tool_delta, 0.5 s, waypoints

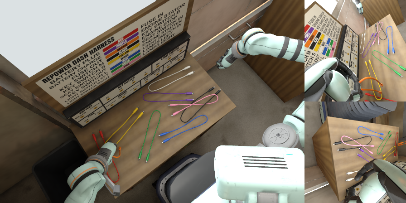R 292 908 489, -9 77 64, -54 50 -68, 11, tips 14 23 90, 15 56 91, 5 37 62. L -140 810 75, -9 99 -5, -30 -7 -95, 0, tips 14 -33 91, 16 -43 92, 6 -38 53. Base. Camera 1075, 0 95 31, 100 0 0

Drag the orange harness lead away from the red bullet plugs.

R500500500500500500499t500500500i500500500m500500501 L530456536502497525501t501496498i501504497m500500501 B500500500
